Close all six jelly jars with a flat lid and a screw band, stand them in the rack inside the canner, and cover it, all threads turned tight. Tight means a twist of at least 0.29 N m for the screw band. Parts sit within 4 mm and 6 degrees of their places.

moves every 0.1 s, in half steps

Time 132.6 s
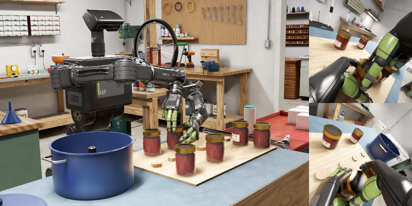C509 R519595667500600500468500405091t515494625i524600626m506600625r490540561l478540556e469534645 L521608667418544463459500591096t514510624i524398625m507397625r490459563l479461557e544573781

R496498500500498498500r500500502l500500502 Lr500500502l500500502e488522503
Rr500500502 Lr500500502e482532503
R496496498500500500500r500500502l501500501 Le480536503
Rr500500502l501500501 Ll501500501e478538502
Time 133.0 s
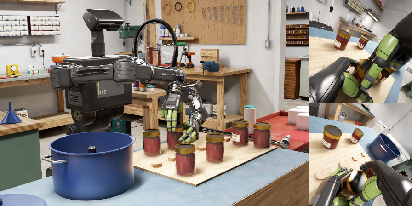C509 R519595667500600500468500405091t515494625i524599626m506600626r490540564l478540558e469534644 L520608667418544463459500591095t515509624i523398626m506398626r490459566l478461559e541579781

R498498500r500500502 Le476538500
Le474540498
Rl500499501 Le476536498
hold
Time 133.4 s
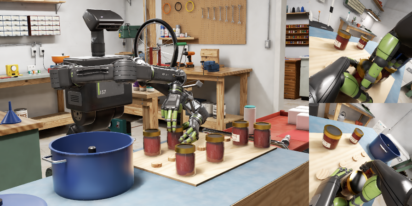C509 R519595667500600500468500405091t515494625i524599626m506600626r490540566l479539559e469534645 L520608667418544463459500591095t515509624i523398626m506398626r490459566l479461560e535587781

hold
L498498500
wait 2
Rt500510500i500490500m500490500 L504496504t500502499i500498499m500497499
R498500498t500511500i500489500m500489500 L513492507
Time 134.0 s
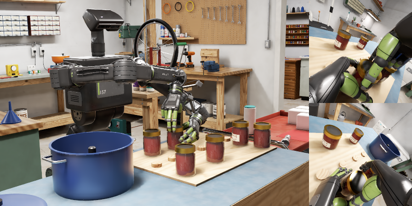C509 R519595667500600500468500405087t515496625i523597626m506598626r490540566l479539560e469534645 L521608667418544463459500591096t515509624i523398626m506398625r490459566l479461560e535587781

Rt500510500i500489500m500489500 L523488510m500498500
Rt500509500i500490500m500488500 L529486514
R496498500t500510500i500491500m500490500 L531488514
Rt500504500i500499500m500498499 L523488510
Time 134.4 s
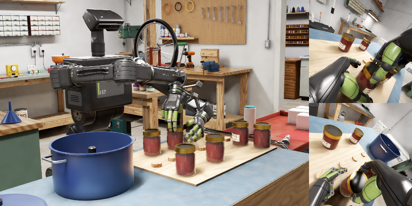C509 R519596667500600500468500405066t515505625i524586626m506586626r490540566l479539560e469534645 L527606670418544463459500591096t515510623i524396625m506396625r490459566l479461560e536586783

Rt500515500i499496500m500495499r500500497l500501498 L513484507
Rt501525498i499490500m500490498l501500497 L502476504500498498500
R496490500t501525497m500488498r500500497 L492458499500492498500
R496480498t501525497i499486499m499486498r500500497l501501497 L486442495500488500500
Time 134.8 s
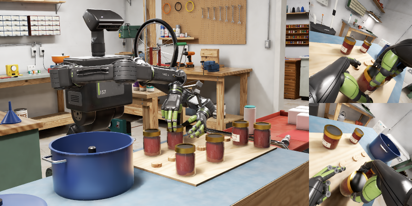C509 R519595667500600500468500405064t516508625i524587626m507588625r490540563l479539557e469534644 L529600671419544461456500590096t515510623i524396625m506396625r490459566l479461560e537583785

R494458494r500500497l501501497 L473444488502484500500
R491438491500498500500 L458458479502480500500
R487418485500496500500r500500497l500500498e483440491 L448488474500478500500
R485404481500496500500e477422494 L441516468500480500500
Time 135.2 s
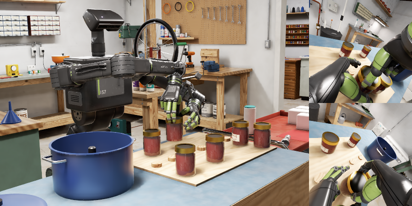C509 R518583665500600500470500405063t516508625i523586626m506587625r490540560l479540554e467526642 L522593666426545450444500583096t515510623i524396625m506396625r490459566l479461560e540577786

R482394475500496500500r500501497l500500498e469416494 L442530470500484500500
R480386471500494500500e462414495 L448534474500488500500
R475392462500494500500e455422487 L464526481500492500500
R468410448500494500500t500525497m501487498r499501499l500501499e448438476 L481512489500494498500
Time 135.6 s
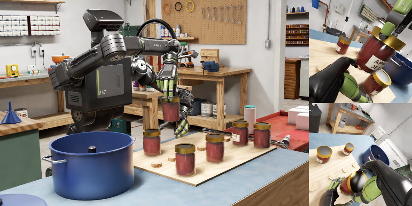C509 R514560658500600500474500404063t516508625i523586626m506587625r491541557l479540552e458507640 L512599660430544443437500578096t515510623i524396625m506396625r490459566l479461560e536586782

R457440429500494500500e435444465 L492504497
R447468414500494500500e423444462
R442486400500494500500r500502499l500501499e413444464 L498498500500500500500
R438498394500494500500e414472452
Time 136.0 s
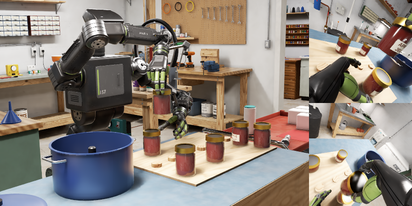C509 R504552639500600500478501402063t515508625i524586626m507587625r490542557l478541552e441495631 L511600660431544442436500577096t515510623i524396625m506396625r490459566l479461560e535587782

R436502392500494500500e417506436
R436504390500494500500e417520438
R436506390498494500500e416522446
R436502392498494500500e414522454
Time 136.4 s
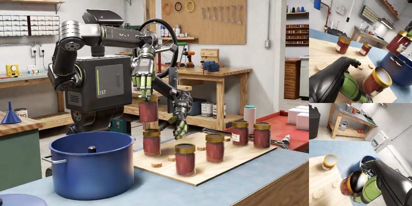C509 R491554615500600501483501401063t515508625i524586626m507587625r490543556l478542551e421498618 L511600660431544442436500577096t515510623i524396625m506396625r490459566l479461560e535587782

R436502394498494500500e417522462
R436504392498494500500e419526468
R438504392500494500500t502526497e424530474
R438504392500496500500e430532479
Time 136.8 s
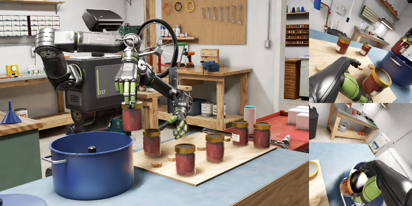C509 R477556590500600501488501401063t515508625i524586626m507587625r490543556l478542551e403504610 L511600660431545442436500577096t515510623i524396625m506396625r490459566l479461560e535587782

R443502404498496500500e443528486
R452500419498496500500e455522491
R466498442498496500500e469516494
R479496465e484510497
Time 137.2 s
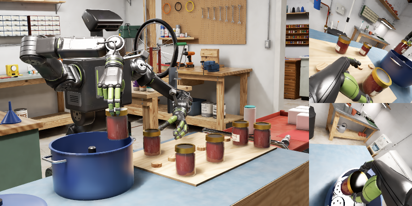C509 R467557572500600500491500400063t515508625i524586626m507587625r490543556l478542551e392509608 L511600659431545442436500577096t515510623i524396625m506396625r490459566l479461560e535587782

R489496485e494504498
hold
hold
hold
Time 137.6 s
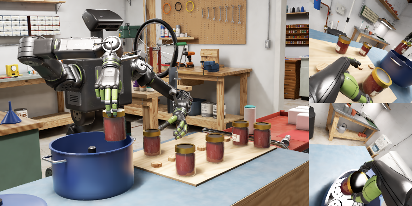C509 R466558569500600500491500400063t515508625i524586626m507587625r490543556l478542551e391509607 L511600659431545442436500577096t515510623i524396625m506396625r490459566l479461560e535587782

hold
Rt503526497m499487498 L498498502
R500494504
R502494506 L498498504
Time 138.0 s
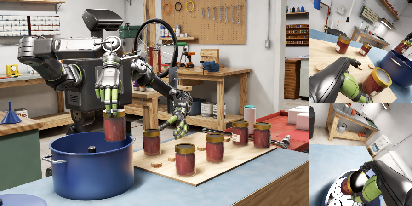C509 R466558569500600500491500400063t516507625i524586626m506587625r490543556l478542551e391509607 L511600659431545442436500577096t515510623i524396625m506396625r490459566l479461560e535587782

hold
hold
R498494504
hold
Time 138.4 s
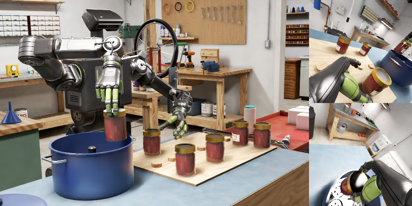C509 R466558570500600500491500400063t516507625i524586626m506587626r490543556l478542551e391509607 L511600660431545442436500577096t515510623i524396625m506396625r490459566l479461560e535587782

hold
hold
Rt500526497
hold
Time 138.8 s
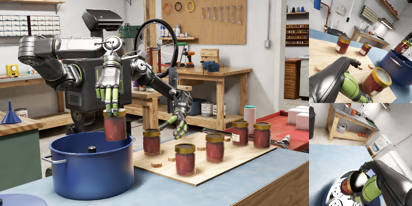C509 R466558570500600500491500400063t516507625i524586626m506587626r490543556l478542551e391509607 L511600660431545442436500577096t515510623i524396625m506396625r490459566l479461560e535587782

hold
hold
hold
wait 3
R498504502 L494500498
